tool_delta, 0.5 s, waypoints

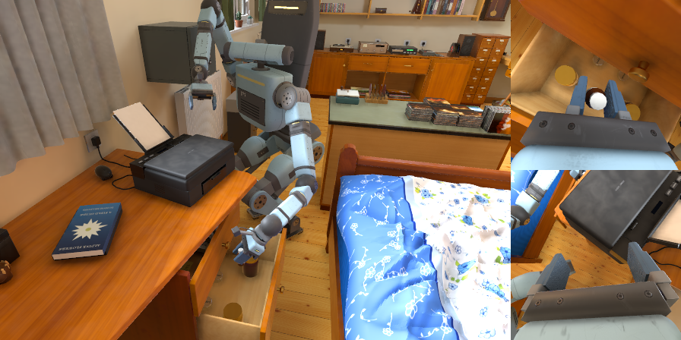R -234 428 1341, 15 69 -71, -94 -12 -32, 94. L -50 817 797, -66 75 -10, -16 0 99, 29. Camera 1102, 1 50 87, 100 -1 0

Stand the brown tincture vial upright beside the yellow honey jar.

R500500500 L410502672541501456472
